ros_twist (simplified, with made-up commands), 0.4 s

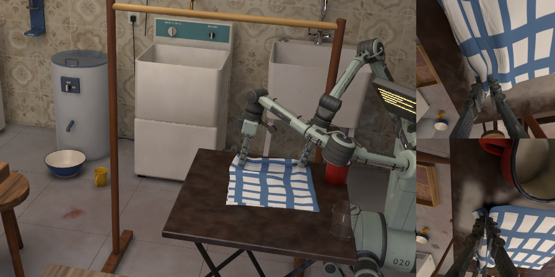R 484 132 817, 26 0 -97, 0 100 0, 4. L 697 159 816, 12 0 -99, 0 100 0, 14. Camera 584 1843 1664, 13 -90 -42, -98 -17 6

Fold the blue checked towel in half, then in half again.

right_twist: {linear: {x: -0.014, y: -0.003, z: 0.105}, angular: {x: -0.01, y: -0.22, z: 0.00}}
right_gripper: {position: 0.005}
left_twist: {linear: {x: -0.016, y: -0.041, z: 0.107}, angular: {x: 0.01, y: -0.15, z: 0.00}}
left_gripper: {position: 0.008}
